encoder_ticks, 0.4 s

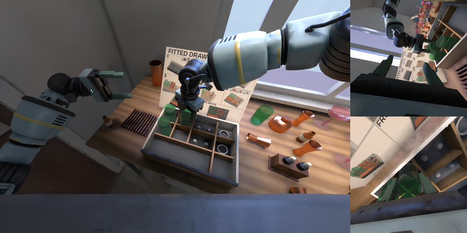R joints 139 10 -128 89 -64 59 -67, 522 -53 80, -1 1 -100, -76 -66 0, 55. L joints 67 42 -26 89 135 -71 21, 536 180 230, 0 -100 0, 0 0 -100, 79. Torso joints 396. Base. Head 0 52. Camera 193 0 492, 62 0 -79, 0 -100 0
3633,2163,596,3058,1325,2722,1285,55,2810,2526,1751,3062,3587,1236,2284,79,396,0,0,2048,2047,2639

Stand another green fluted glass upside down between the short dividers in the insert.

3633,2163,596,3058,1323,2720,1287,67,2810,2526,1751,3062,3587,1236,2284,79,396,0,0,2048,2047,2638
